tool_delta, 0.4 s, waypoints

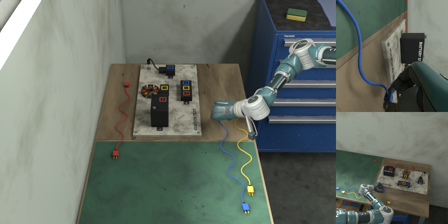R 193 1060 1229, -9 69 72, -99 -2 -10, 5, tips 14 32 124, 16 59 125, 7 45 63, -10 42 56, -22 41 51. Base. Camera 1096, 0 65 76, 100 1 0

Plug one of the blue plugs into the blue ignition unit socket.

R462506493502516528495t504511497i502489497m500500500r500501499l500500499
